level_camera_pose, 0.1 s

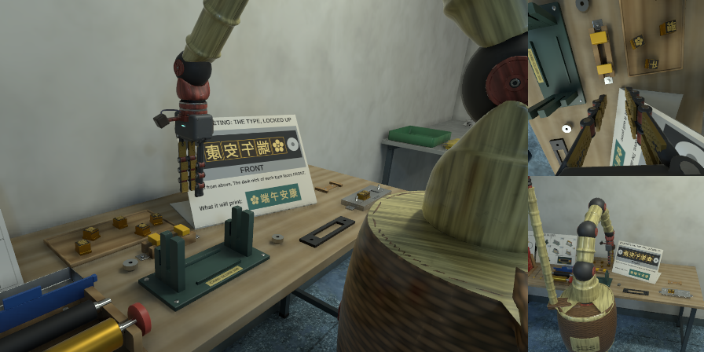R -155 301 839, 1 100 0, -67 0 74, 34. Base. Camera 1229, 2 30 95, 100 -6 0
R461575460501600500433500574034 B500500500

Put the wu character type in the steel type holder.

R446581461500600500435500576034
